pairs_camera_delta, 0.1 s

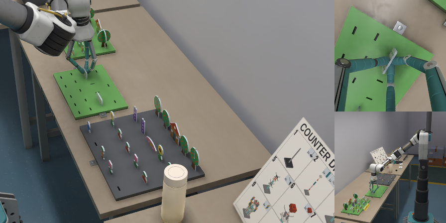R -293 -146 1994, -3 75 66, 91 -25 32, 0, tips 0 -7 197, 3 3 199, -4 3 199. Base. Camera 1124, 5 -80 -60

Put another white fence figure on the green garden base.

position x=-1 y=+4 z=+2 rotation rx=-0.1 ry=-0.1 rz=+0.0 grip=+44 thumb thumb_x=+0 thumb_y=+25 thumb_z=-11 index index_x=-32 index_y=-20 index_z=-20 middle middle_x=+33 middle_y=-20 middle_z=-20 | base forward=+0 left=+0 turn_left=+0.0
